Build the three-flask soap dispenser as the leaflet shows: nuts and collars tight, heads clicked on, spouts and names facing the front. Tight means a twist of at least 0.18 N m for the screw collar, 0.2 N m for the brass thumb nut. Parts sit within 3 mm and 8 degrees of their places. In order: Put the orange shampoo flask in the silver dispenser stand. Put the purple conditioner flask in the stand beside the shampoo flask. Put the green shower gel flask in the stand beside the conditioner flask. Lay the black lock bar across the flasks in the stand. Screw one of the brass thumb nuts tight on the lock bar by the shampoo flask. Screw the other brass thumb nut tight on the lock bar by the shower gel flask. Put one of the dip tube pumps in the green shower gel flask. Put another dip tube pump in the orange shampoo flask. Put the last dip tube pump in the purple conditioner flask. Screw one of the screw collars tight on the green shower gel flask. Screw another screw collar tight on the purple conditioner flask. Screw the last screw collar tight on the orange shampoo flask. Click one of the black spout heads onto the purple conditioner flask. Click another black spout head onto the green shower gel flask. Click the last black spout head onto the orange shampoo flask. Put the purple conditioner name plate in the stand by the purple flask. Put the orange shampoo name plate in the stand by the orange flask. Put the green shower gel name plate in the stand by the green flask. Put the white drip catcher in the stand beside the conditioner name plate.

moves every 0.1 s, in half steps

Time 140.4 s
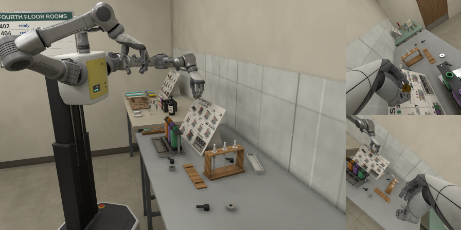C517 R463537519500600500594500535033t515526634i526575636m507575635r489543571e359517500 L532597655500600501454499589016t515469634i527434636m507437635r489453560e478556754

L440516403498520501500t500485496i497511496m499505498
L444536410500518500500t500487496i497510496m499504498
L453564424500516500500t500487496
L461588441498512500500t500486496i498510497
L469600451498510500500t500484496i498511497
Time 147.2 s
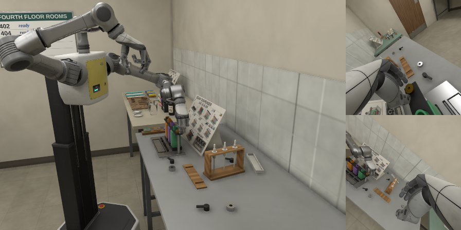C517 R464537519500600500594500535033t515526634i526575636m507575635r489543571e359517500 L509637618499600500475500597029t515473634i526428636m507428635r489457571e482587727

L513498532
L485496529t500499500
L460496519
L448498504e494508507
L443502488i500508499
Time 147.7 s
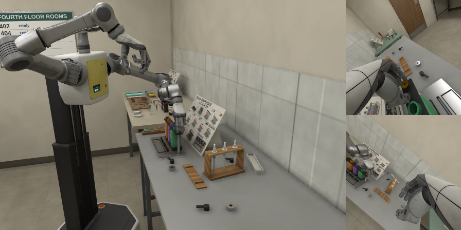C517 R464537519500600500594500535033t515526634i526575636m507575635r489543571e358517500 L505637621500600499475501597033t515471634i526419637m506425636r489457571e480587733

L458500477i500511498
L476502473m501507498
L508500477i500501500m500506498
L536500488i500498501m500501500
L549498504
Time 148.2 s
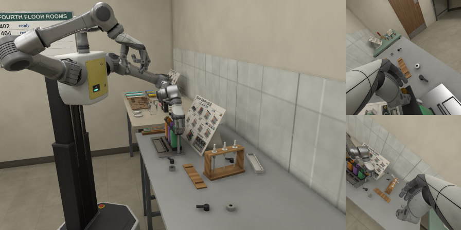C517 R463537519500600500594500535033t515526634i526575636m507575635r489543571e359517500 L503637616499600500476500597028t515473635i526429635m507429635r489457571e481588727

L550496516i500499500
L535498525t501494499m500499500
L510498533
L484498531t500499500
L460496519
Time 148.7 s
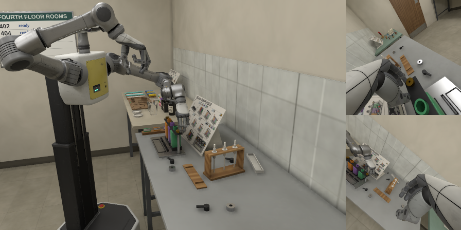C517 R464537519500600500594500535033t515526634i526575636m507575635r489543571e359517500 L508637622500600500475500597029t515471634i525423636m507427635r489457571e481585732

L448498502t500501500
L444502486i500508499
L458500477i499511498
L478500474i500505499m501507499
L509498480i500501500m500505499
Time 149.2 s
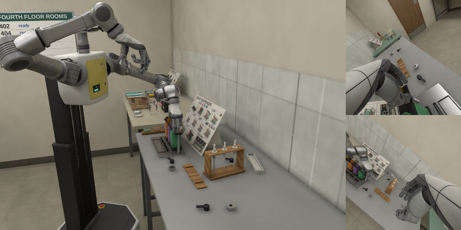C517 R463537519500600500594500535033t515526634i526575636m507575635r489543571e358517500 L500637617500600500475500597026t515471634i526430635m507427635r489457571e480589729

L534500488i500498500m500501499
L547500501m500499500
L550498516
L536498528t501494499
L512498534
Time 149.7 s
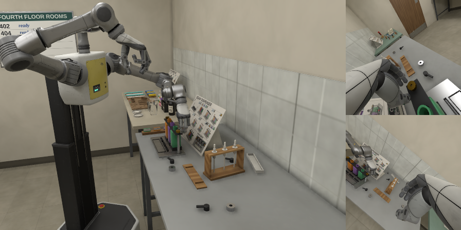C517 R464538519500600500594500535033t515526634i526575636m507575635r489543571e359517500 L510637619499600500476500597028t515472634i525428635m507427635r489457571e482586728

L483496529t500499500
L460496519
L448498502
L444500486i501508499
L467500484i500511499
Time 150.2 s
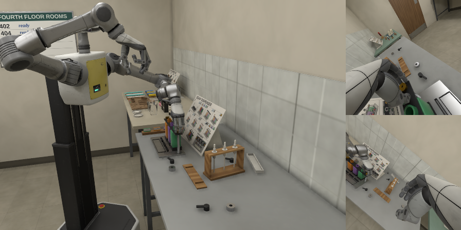C517 R464538519500600500594500535033t515526634i526575636m507575635r489543571e358517500 L501637619500600499475501597031t515471634i526427635m506422637r489457571e480588732

L507500489m501507498
L530500497i500501500m500507498e512484484
L520498501i500498500
Lm500501500
L500498502m500499500
